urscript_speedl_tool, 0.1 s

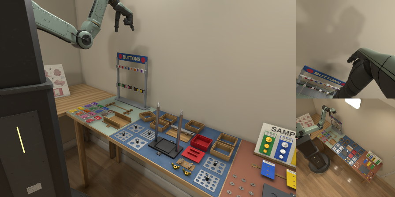R -162 -29 1239, 9 99 6, 74 -11 67, 82, tips 20 -13 147, 20 125 148, 8 52 89, -14 48 79. Base. Camera 552, 2 36 93, 100 -4 0

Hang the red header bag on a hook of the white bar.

speedl(in_tool([0.016, -0.064, 0.090, -0.47, 0.12, -0.31]), a=5)
rq_move(113)
set_thumb([0.000, 0.034, -0.002])
set_index([0.000, -0.032, -0.002])
set_middle([0.000, 0.000, 0.000])
set_ring([0.000, 0.000, 0.000])
set_base([0.000, 0.000, 0.00])
